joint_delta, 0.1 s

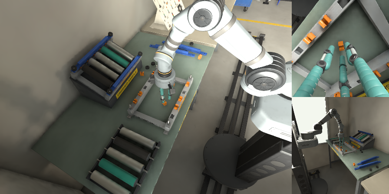R joints -34 31 45 110 -8 29 -3, 545 108 68, -1 0 -100, 1 100 0, 34. Torso joints 865. Base. Camera 329 596 799, 35 -49 -80, -88 -47 -10

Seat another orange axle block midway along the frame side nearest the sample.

R499503525493504471510500 B500500500
